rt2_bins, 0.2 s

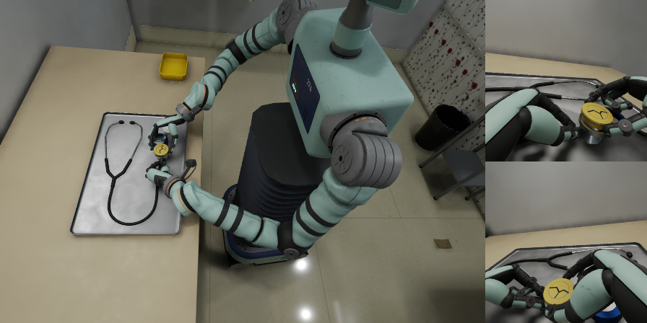R 469 -28 846, 20 79 -57, 97 -24 1, 26, tips 13 13 105, 13 67 105, 5 36 60. L 474 12 821, -9 -83 -55, -99 11 0, 0, tips 13 -35 105, 14 -47 106, 5 -38 52. Base. Camera 396 479 1561, -20 -51 -83, -98 16 13

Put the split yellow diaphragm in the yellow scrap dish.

0 127 118 141 126 130 119 179 128 128 128 128 128 128 128 128 128 128 128 128 128 128 128 255 128 128 128 128 128 128 128 128 128 128 128 128
